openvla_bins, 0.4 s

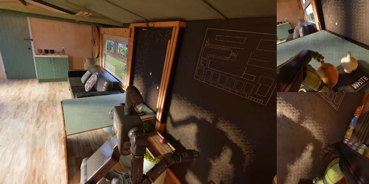R 423 512 1106, 63 54 56, 74 -64 -22, 70, tips 15 4 124, 21 89 125, 4 90 125, -12 90 122, -28 92 108. L -43 236 1954, 25 72 65, 34 56 -75, 92, tips 15 7 125, 24 -100 125, 6 -100 126, -10 -40 63, -22 -40 58. Base. Camera 1761, 11 -92 -37

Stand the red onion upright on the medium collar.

128 128 128 128 128 128 185 128 128 128 128 128 128 128 128 128 128 128 128 128 128 128 128 87 103 128 132 129 243 128 128 128 128 129 128 128 129 128 128 128 130 128 128 128 128 128 128
